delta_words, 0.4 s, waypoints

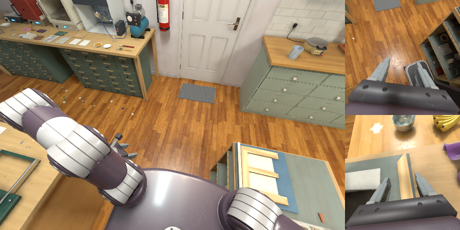R 728 840 -337, 63 76 -13, -19 0 -98, 66. L -231 716 284, 39 82 42, 73 1 -68, 66. Base. Camera 929, 0 81 59, 100 0 0

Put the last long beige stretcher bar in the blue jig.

R down 7 near 2 tipaway 0 L right 0 tipaway 0 B500500500
